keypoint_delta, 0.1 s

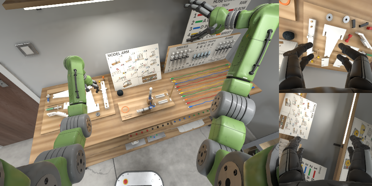R 231 266 594, -68 34 65, -33 -93 14, 126, tips 18 -74 147, 18 74 147, -18 74 147, -18 -74 147. L -330 658 496, -4 100 7, -87 0 -50, 68, tips 18 42 147, 18 -42 147, -18 -42 147, -18 42 147. Base. Head -2 53. Camera 829, 0 80 60, 100 0 0

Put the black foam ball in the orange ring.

R500498497501500500500500500t500500500i500500500m500500500r500500500 L500499498496500497504499502t500500500i500500500m500500500r500500500 B522486439
